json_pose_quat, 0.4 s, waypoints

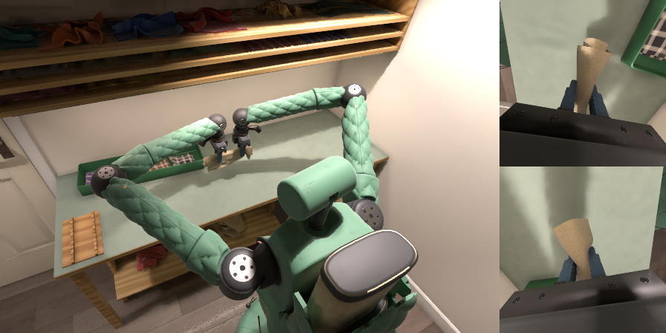R 702 -61 150, -1 0 -100, -100 2 1, 22. L 705 64 150, 0 0 -100, 100 -2 0, 22. Base. Camera -263 420 1045, 64 -36 -68, -45 -89 4
{"right": {"position": [0.702, -0.061, 0.150], "rotation": [0.002, 0.698, -0.716, -0.002], "gripper": 0.022}, "left": {"position": [0.705, 0.064, 0.150], "rotation": [0.001, -0.715, -0.699, -0.001], "gripper": 0.022}, "base": [0.000, 0.000, 0.000]}

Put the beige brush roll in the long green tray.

{"right": {"position": [0.738, -0.006, 0.162], "rotation": [0.001, 0.702, -0.712, -0.001], "gripper": 0.021}, "left": {"position": [0.742, 0.118, 0.162], "rotation": [0.001, -0.711, -0.703, -0.003], "gripper": 0.021}, "base": [0.000, 0.000, 0.001]}
